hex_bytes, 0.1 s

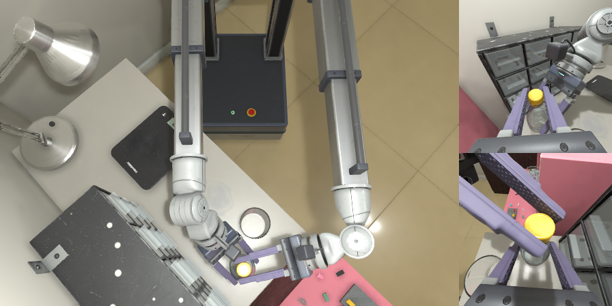R 30 844 -42, 47 73 -50, -73 0 -68, 58. L 26 755 -40, -90 36 -23, -25 0 97, 30. Camera 974, 0 96 28, 100 0 0

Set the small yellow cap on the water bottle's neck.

8008008008008008006997FB7F87F77DD80782A7C2
